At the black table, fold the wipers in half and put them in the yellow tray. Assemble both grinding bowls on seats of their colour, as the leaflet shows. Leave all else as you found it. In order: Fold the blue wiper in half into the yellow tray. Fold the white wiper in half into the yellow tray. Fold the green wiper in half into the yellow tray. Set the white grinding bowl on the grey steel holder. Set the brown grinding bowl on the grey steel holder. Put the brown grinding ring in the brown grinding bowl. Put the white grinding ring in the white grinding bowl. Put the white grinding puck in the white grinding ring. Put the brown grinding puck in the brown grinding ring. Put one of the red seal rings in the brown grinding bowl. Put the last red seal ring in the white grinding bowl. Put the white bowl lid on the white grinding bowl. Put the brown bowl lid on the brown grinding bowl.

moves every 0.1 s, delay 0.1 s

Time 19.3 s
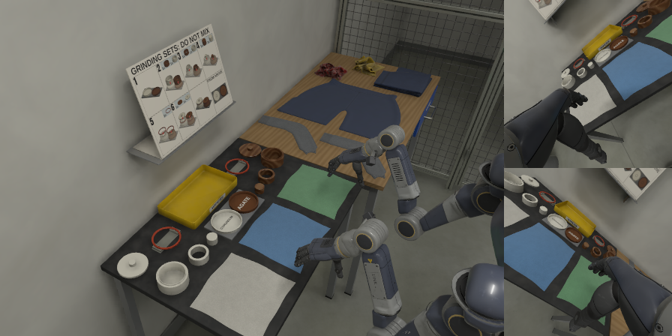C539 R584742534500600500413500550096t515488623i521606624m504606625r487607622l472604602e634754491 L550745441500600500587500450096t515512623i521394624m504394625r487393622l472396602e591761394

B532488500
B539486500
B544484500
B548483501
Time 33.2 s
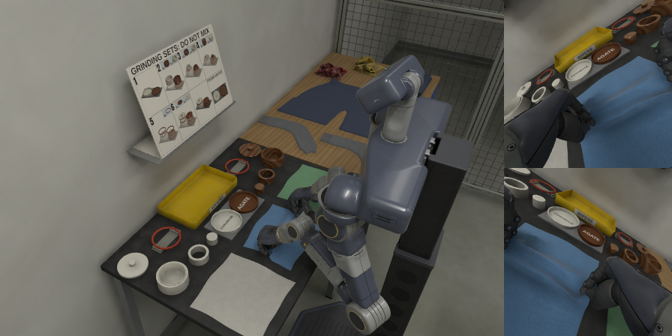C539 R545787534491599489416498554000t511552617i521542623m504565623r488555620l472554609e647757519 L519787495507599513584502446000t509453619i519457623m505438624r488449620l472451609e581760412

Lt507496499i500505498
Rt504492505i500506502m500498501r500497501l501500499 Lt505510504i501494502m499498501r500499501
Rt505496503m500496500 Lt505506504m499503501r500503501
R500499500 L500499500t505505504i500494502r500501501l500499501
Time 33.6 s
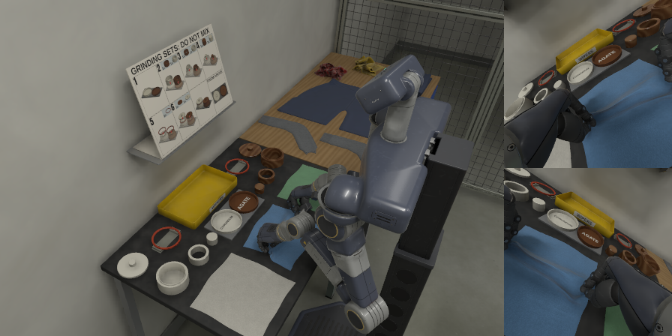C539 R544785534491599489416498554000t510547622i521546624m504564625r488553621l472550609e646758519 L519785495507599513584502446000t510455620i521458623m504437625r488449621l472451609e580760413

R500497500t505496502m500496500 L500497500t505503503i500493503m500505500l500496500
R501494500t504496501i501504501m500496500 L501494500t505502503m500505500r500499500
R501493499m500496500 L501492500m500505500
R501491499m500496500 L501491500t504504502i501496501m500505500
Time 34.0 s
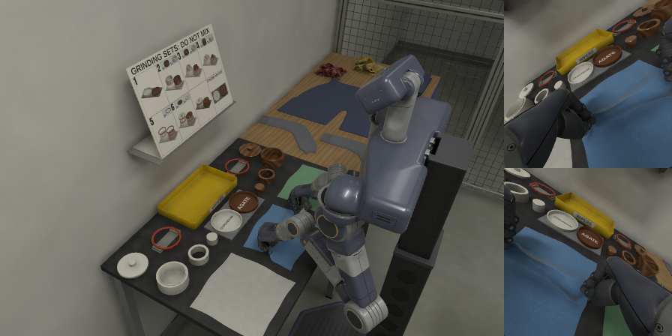C539 R544784534491599489416498554000t510547622i521547624m504559625r488551622l473553609e645758519 L519784495507599513584501446000t510453622i521453624m504441625r488450622l472448609e580761413

R500490500t504496502m500495500 L500490499m500506499
R500490500t503496502i501505502m500495500 L500490499t504504501i501497501m501502499
R500490500m500494500 L500490500t504501500i501497501m501502499
R501489500t503500500i501503501m500498499 L501490500
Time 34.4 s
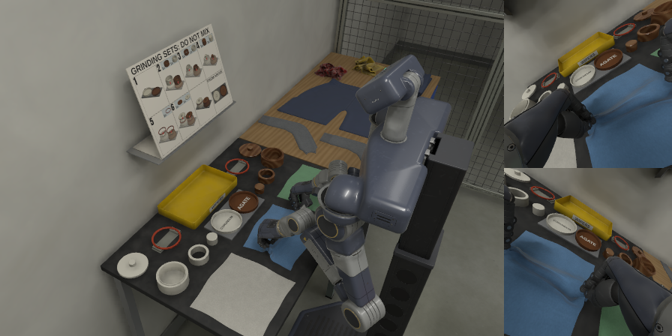C539 R544780534491599489416498554000t510545623i521547624m504555626r488551622l473553609e643759520 L519780495507599513584502446000t510454623i521454624m504445626r488449622l472447609e578762415

R501489500 L501489500t503500500i501497501
R500490500t502502499 L501490500
R500491500t502503499m500499499 L500491500
R500493499 L500493500
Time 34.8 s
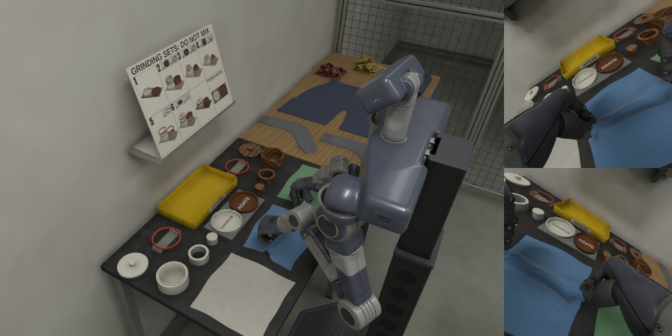C539 R544775534491599489416498554000t512543623i522549625m504554625r488551622l473553609e640761521 L519775495507599513584502446000t511454622i522454624m504444626r488449622l472447609e576763417

R501495499i500501500 L501494500i501497501
R501496500i500500499
Lt502501500i501496501
L500499500i501496501
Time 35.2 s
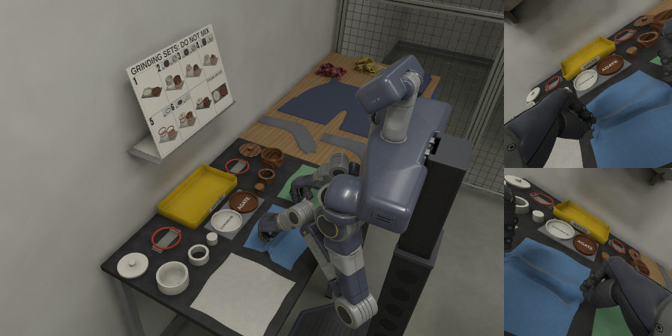C539 R544773534491599489416498554000t512543623i522548625m504554625r488551622l473553609e639762522 L519773495507599513584502446000t511454622i522454624m504444626r488449622l472447609e575764419

hold
L500500499
R500500499 Lt502502501i502493503m500503499
Lt500512503i502481505m500508493r501503498
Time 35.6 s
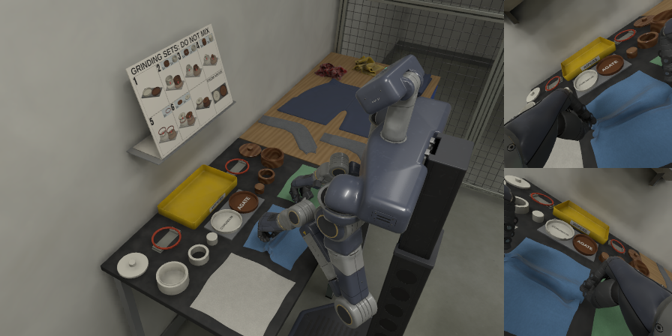C539 R544773534491599489416498554000t511543623i522547625m504554625r488551622l473553609e639762522 L519773495507599513584502446000t511455622i522455624m504444626r488449622l472447609e574764419

Ri501502501 Lt498529505i502464505m501514477r502513485l505508495
Lt500547501i498456500m502513460r503516463l510517478
Lt503540498i494461495m502504462r501508455l507515461
Lt504527496m501497475r500495465l501504461
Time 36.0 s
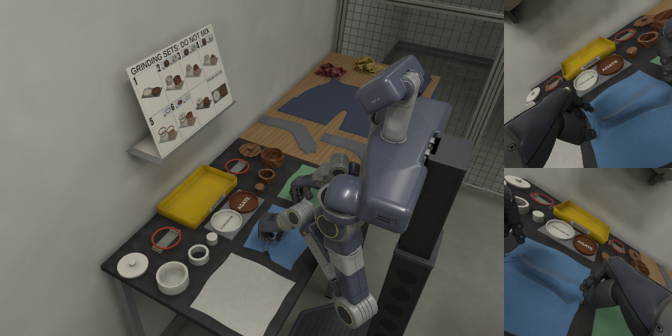C539 R544773534491599489416499554000t512543623i523549625m504554625r488551622l473553609e638762522 L519773495507599513584502446030t510484627i524418629m506460600r490464602l478458600e575764419

Lt502514497i495489496r500494484
hold
Ri499499499 Lt501503499i498496498r500500498l500499497
Rt502502499 Lt501501500
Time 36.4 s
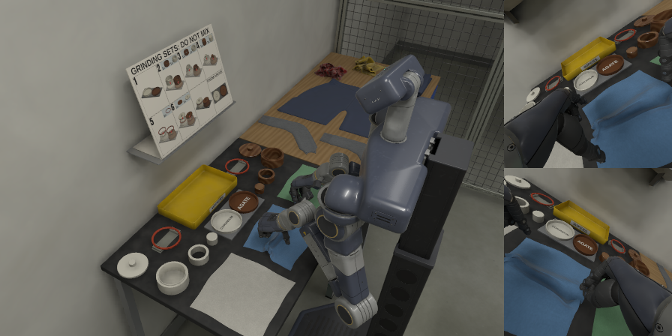C539 R544773534491599489416498554000t512543623i523550626m504554625r488551622l473553609e638762522 L519773495507599513584502446070t513512623i517398625m507457575r490460567l479462562e575764419

hold
Lt501499501i499496499
hold
Rt502501500i500500501
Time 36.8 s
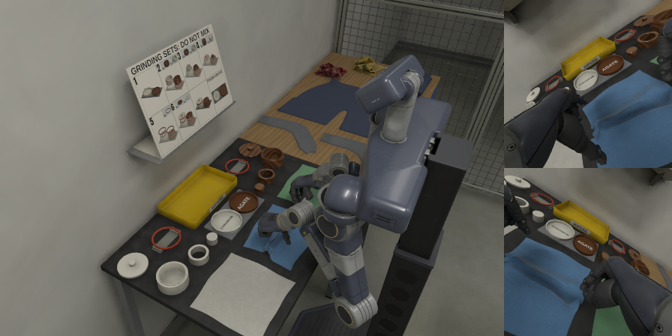C539 R544773534491599489416499554000t512543623i522550625m504554625r488551622l473553609e638762522 L519773495507599513584502446071t515513623i516397625m507457575r490460566l479461560e575764419

Rt502491503i500513504m500496497r500497498
Rt500473505i499532504m501486477r502487485l504493495
Rt502459503i496543500m502487459r503483463l509483478
Rt502463499i497539496m501495461r502492455l507485461 Lt500501500
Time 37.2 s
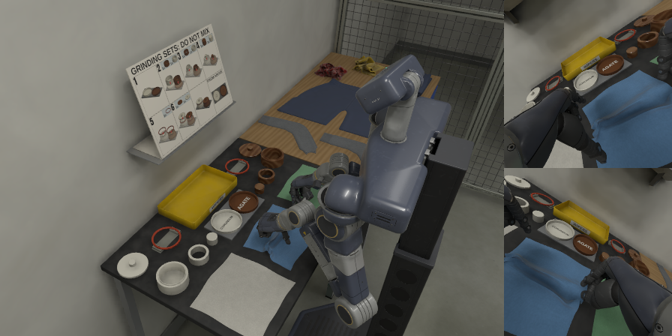C539 R544773534491599489416499554008t513533626i522565629m505547617r489545616l474551607e638762522 L519773495507599513584502446071t515512623i515395624m507457575r490460566l479461560e575764419

Rt502472496i495521496m501504475r500502467l502496464
Rt501483496i496512496l498504477
Rl499503491
Rr500500498
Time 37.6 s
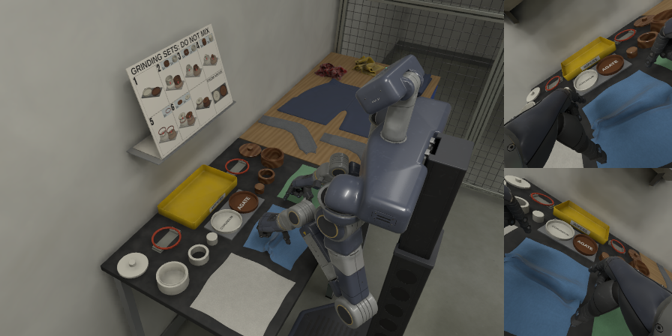C539 R544773534491599489416499554066t515492624i517602625m506543575r490538570l479538564e638762522 L519773495507599513584502446072t515512623i515395624m507457575r490460566l479461560e575764419

Rr500502497l500500497
Rl500500498
Rr500501499
hold
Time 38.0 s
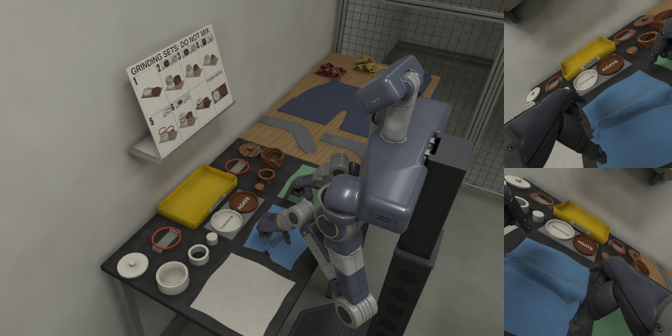C539 R544773534491599489416499554070t515488623i516602625m506544575r490540567l479539560e638762522 L519773495507599513584502446072t515513623i515395624m507457575r490460566l479461560e575764419

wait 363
R500501500t500503501i500497501 L501501500t500492502i500508502
R500502500t500511501i500488500 L500502500t500484502i500517502
R499503500499499501500i499489500 L500503500501500500500t500485501i500515501
R499504500t499512500i499491499 L500504500t500490500i500511500
R499505500t500511500i500490500 L500505500501499500500t500491499i500510499
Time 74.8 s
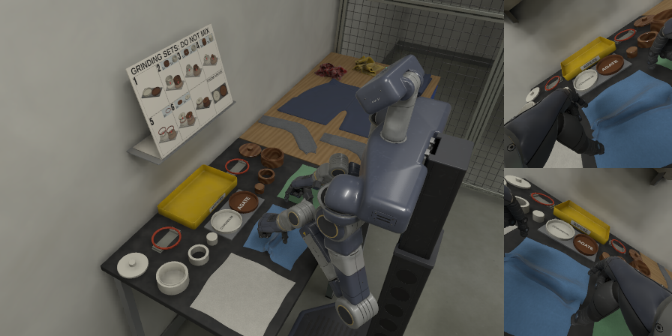C539 R544774534491599489416498554055t516497624i515591626m506544575r490540567l479539560e639762521 L519774495507599514584502446050t515498625i515410626m507457575r490460566l479461560e575763418

R499506500499500501500t500513500i500488500 L500505501t500488500i500511500
R499506500t500512500i500495500 L500506501t500489500i500505500
R499505500499499500500t500504500i500495500 L500506500501500499500t500496500i500503500
R499505500t500503500 L500505500t500498500
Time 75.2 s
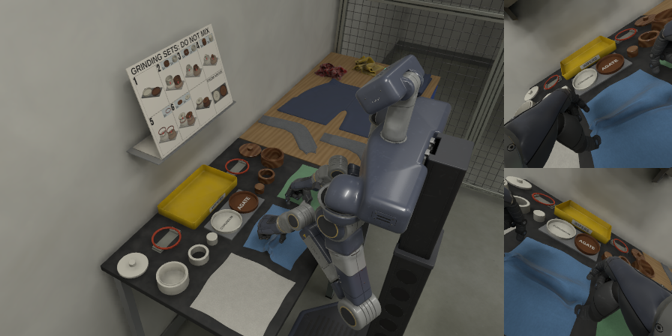C539 R543776534490599487416498554035t515512624i515580625m506544575r490540567l479539560e641761520 L519776496507599515585502447032t515486625i515422625m507457575r490460566l479461560e576763417

R499505500500500501500t500503500 L500505500i500504500m500500499
R500506500 L500506500t501490498i501513498m500500497r500499498l500500498
R500506500t500504499i500494499m500500499r500500499l500500499 L500506500t500496500i500504500m500500499r500499500l500500499
R500505499499499500500t500501500i500500499l501500500 L501505500t500501500i500496500m500500501r500500501
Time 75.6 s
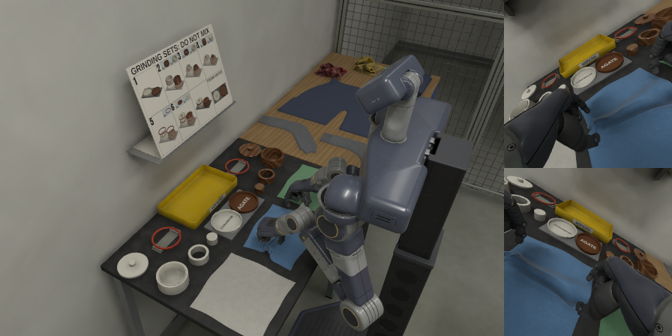C539 R543779535489599487415498553030t515516624i515577626m506544575r490540567l479539560e642760520 L519779496508598515585502447025t515482624i516428625m507457573r490460565l479461559e578762416

R500505499i500502500l501500500 L501505500t499505501i499492501l500500501
R501506500500500500500l500500501 L500506500
R501506500m500500501 L500506499
R501505500 L501505499
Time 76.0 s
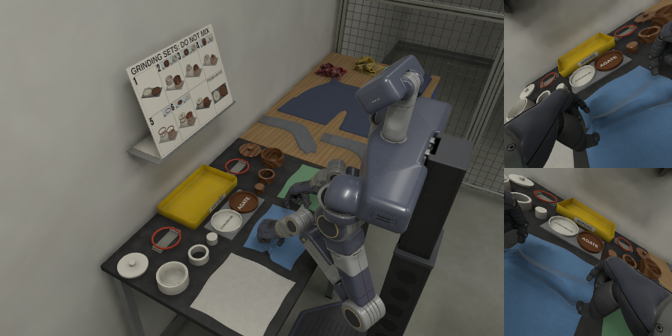C539 R543781534490598486415499552029t515517624i515577625m506544574r490540566l479539560e643760519 L519781496508598516585502447028t515483625i515423625m507457574r490460566l478461560e579761415

R500504500 L501504500
R500503500 L500503500
R500502500 L500502500
Rl500500499
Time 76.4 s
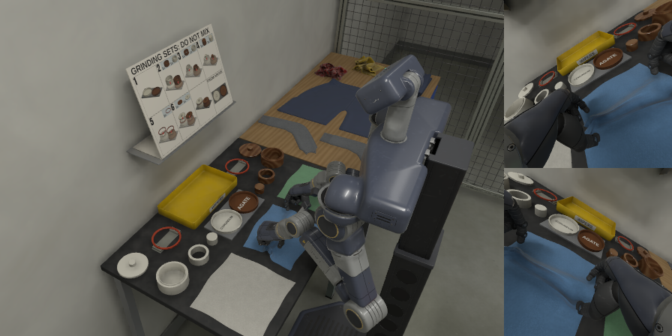C539 R542783534490598486415498553029t515517624i515577625m506544575r490540566l479539560e644759519 L519783496508598515585502447029t515483625i515423625m507457574r490460566l478461560e580761414

hold
R501500499
hold
hold
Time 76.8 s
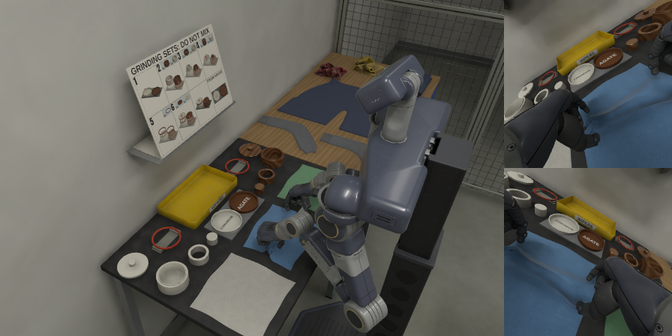C539 R543784534490598486415499553029t515517624i515577625m506544575r490540566l479539559e644759519 L519784496508598516585502447029t515483625i515423625m507457574r490460566l478461560e580761414

hold
R500501500 L501501500
R500503500 L501503500
R501505500 L500505499
R501506500 L500506499500499500500
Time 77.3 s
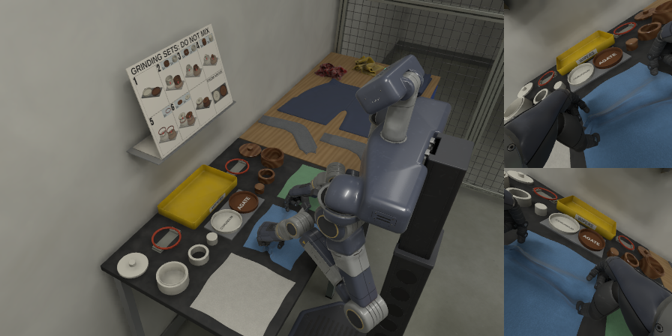C539 R542785534490598486415499553029t515517624i515577625m506544575r490540566l479539559e644759519 L519785496508598516585502447029t515483625i515423625m507457574r490460566l478461560e580761414

R500506500 L501507500
R500507500 L501507500
R501507500 L500507499
R501506500 L500506499
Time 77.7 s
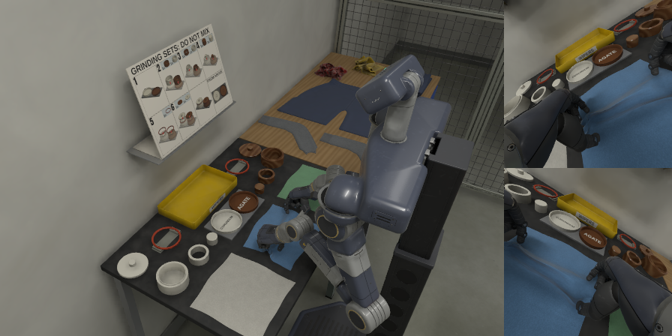C539 R543788534490598486415499553029t515517624i515577625m506544575r490540566l479539559e645758518 L519788496508598516585502448029t515483625i515423625m507457574r490460566l478461560e581760413

R500504500 L500504500
R500503499 L500503500
hold
hold
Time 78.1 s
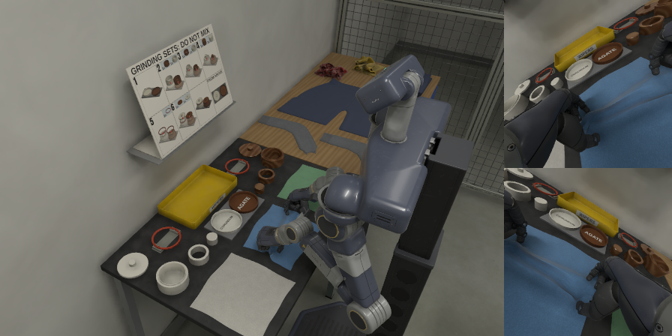C539 R542790534490598486415499553029t515517624i515577625m506544575r490540566l479539559e646758518 L519790496507598516585502448029t515483625i515423625m507457574r490460566l478461560e581760412

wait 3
L501500500
hold
hold
L501499499
hold
hold
L500500500
R500501500 L500501500
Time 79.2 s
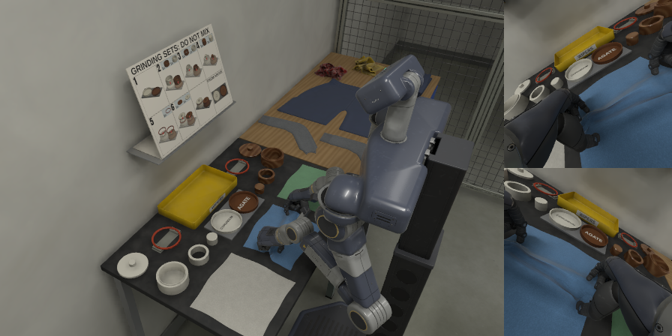C539 R542790534490598486415498553029t515517624i515577625m506544575r490540566l479539559e646758518 L519790496507598516585502448029t515483625i515423625m507457574r490460566l478461560e582759412

R500502500 L501502500
R500502500 L501503500
R501502499 L501503501
R501503499 L500503501
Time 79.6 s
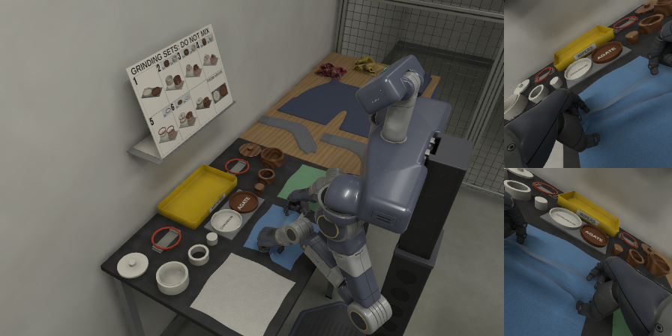C539 R542790534490598486415498553029t515517624i515577625m506544575r490540566l479539559e646758518 L519790496507598516585502448029t515484625i515423625m507457574r490460566l478461560e582759412

R500503499 L501504500
Lt501499500
R500503500 L500503500
hold
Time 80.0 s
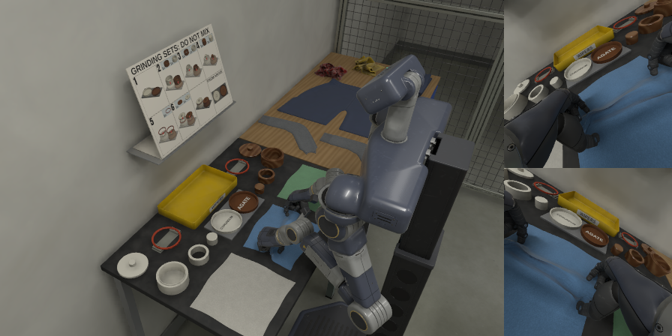C539 R542791534489598486415498553029t514517624i515577625m506544575r490540566l479539559e646758518 L519791496508598516585502448028t514483624i515423625m507457574r490460566l478461560e582759412

hold
Lt502499500
Rt501500500
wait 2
Rt501505500i500495500 Lt501495500i500505500
Rt500505500
Ri500495500 Lt500495500i500505500
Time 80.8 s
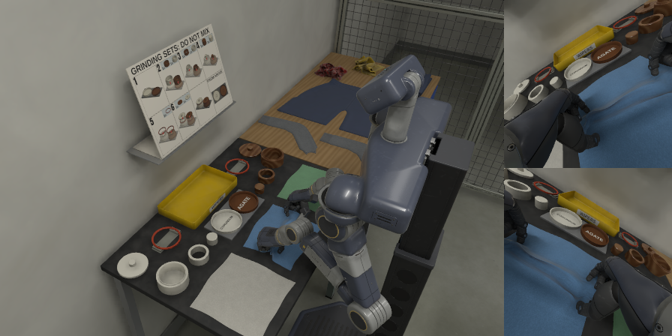C539 R542791534490598486415499553027t515517624i515575625m506544575r490540566l479539559e646758518 L519791496508598515585502448027t515483624i515425625m507457574r490460566l478461560e581759412

Ri500495500 Li500505500
Rt500505500i500495500 Lt501495500i500505500
R499502501i500495500 Li500506500
Ri500495500 Lt501494500i500506500
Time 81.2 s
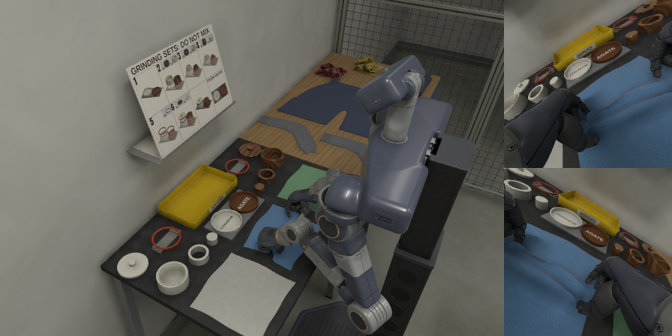C539 R543791534490598486415499553023t515518624i515569625m506544575r490540566l479539559e646758518 L519790496508598515585501448023t514482625i515431626m507457574r490460566l478461560e582759412

Rt500506500i500495500 Lt501499500i500506500
Ri500495500 L499502500i501506500
R499503500t500507500i500495500 Li501506500
Rt500508500i500494500 L500502501i500506500
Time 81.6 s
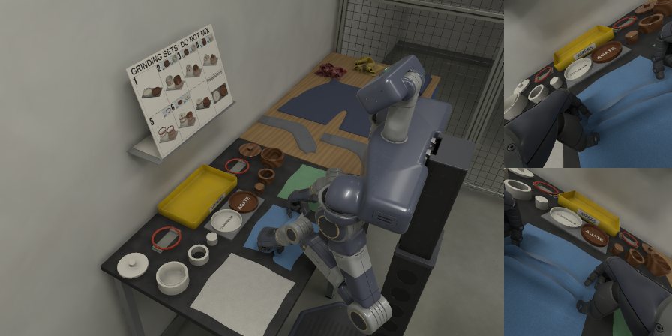C539 R543791534490598486415499553020t515518625i515563626m506544575r490540566l479539559e646758518 L519790496508598515585502448020t515483625i516439626m507457574r490460566l478461560e582759412

Ri501494500 L500503501i500506500
R499502501t501510499i501493500 Li501506500
Rt501511499i501493500 Li501507499
Rt500509499i501493499 Li501507499
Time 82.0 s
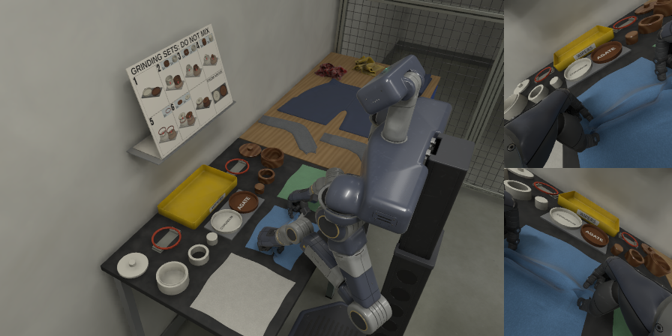C539 R542790534490598486415499553011t515524625i516556626m506544575r490540566l479539559e646758518 L519790496508598516585502448017t514483625i516446626m507457574r490460566l478461560e582759412

R500503500i501492498 Li501506499
Rt500503499i501494498 Lt501490499i501505498
Rt501516496i502487495m500500498r500500499l500500499 Lt502476495i503517492m500500497r500500498l501499498
R500502501t502528491i504477489m500500497r500500497l500500497 Lt503465490i505526486r500500497
